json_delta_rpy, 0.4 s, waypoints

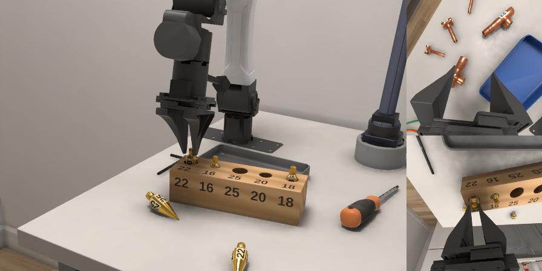R 350 -244 886, 26 6 -96, -21 98 0, 17. L 347 343 913, 39 -29 -88, -86 -45 -23, 75. Camera 1090 208 1227, -81 -47 -34, -51 86 3

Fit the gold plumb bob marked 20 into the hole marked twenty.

{"right": {"position": {"x": -0.3, "y": 0.3, "z": 3.0}, "rotation": {"roll": 0.1, "pitch": 0.2, "yaw": 0.2}, "grip": 0.00}}
